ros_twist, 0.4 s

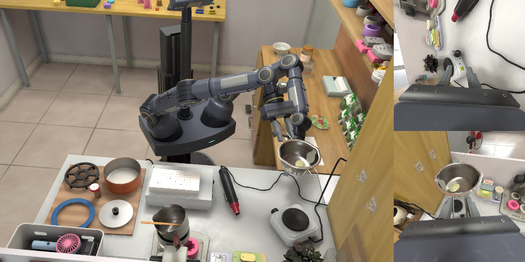R 670 63 381, 81 -10 -58, -13 -99 0, 33. L 629 159 121, 55 -60 -59, -41 42 -81, 35. Base. Camera 1347 -624 1165, -68 35 -65, 43 90 3

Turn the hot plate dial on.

right_twist: {linear: {x: 0.000, y: 0.000, z: 0.000}, angular: {x: 0.00, y: 0.00, z: 0.00}}
right_gripper: {position: 0.020}
left_twist: {linear: {x: 0.094, y: -0.091, z: -0.098}, angular: {x: 0.17, y: -0.49, z: -0.47}}
left_gripper: {position: 0.035}
cmd_vel: {linear: {x: 0.000, y: 0.000}, angular: {z: 0.000}}
